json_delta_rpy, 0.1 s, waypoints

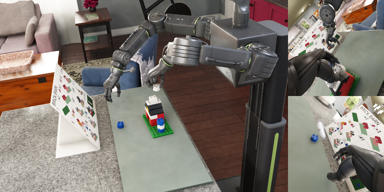R 610 -196 91, 0 0 -100, 80 60 0, 45, tips 13 11 104, 20 68 105, 5 68 105, -8 34 56, -18 33 50. L 412 -95 169, 1 0 -100, -93 37 -1, 25, tips 13 -21 104, 20 -58 105, 5 -59 105, -8 -34 48, -18 -34 43. Base. Camera 670 1156 853, -13 -86 -50, -97 21 -9

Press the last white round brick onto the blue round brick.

{"right": {"position": {"x": 0.5, "y": 0.4, "z": 0.3}, "rotation": {"roll": 0.0, "pitch": 0.0, "yaw": 0.3}, "grip": 0.56, "thumb": {"thumb_x": 0.1, "thumb_y": -0.7, "thumb_z": 0.0}, "index": {"index_x": -0.4, "index_y": 0.6, "index_z": 0.0}, "middle": {"middle_x": 0.0, "middle_y": 0.1, "middle_z": 0.0}, "ring": {"ring_x": 0.0, "ring_y": 0.1, "ring_z": -0.6}, "little": {"little_x": 0.0, "little_y": 0.0, "little_z": -0.5}}, "left": {"position": {"x": 13.7, "y": 78.5, "z": 7.7}, "rotation": {"roll": 0.2, "pitch": 0.3, "yaw": 1.4}, "grip": 0.11, "thumb": {"thumb_x": 2.1, "thumb_y": -17.9, "thumb_z": -5.0}, "index": {"index_x": -1.2, "index_y": 9.3, "index_z": -2.0}, "middle": {"middle_x": 0.0, "middle_y": 7.4, "middle_z": -2.5}, "ring": {"ring_x": -1.0, "ring_y": -0.8, "ring_z": -0.8}, "little": {"little_x": 0.1, "little_y": -0.5, "little_z": -0.5}}, "base": {"forward": -0.3, "left": 0.3, "turn_left": 0.0}}
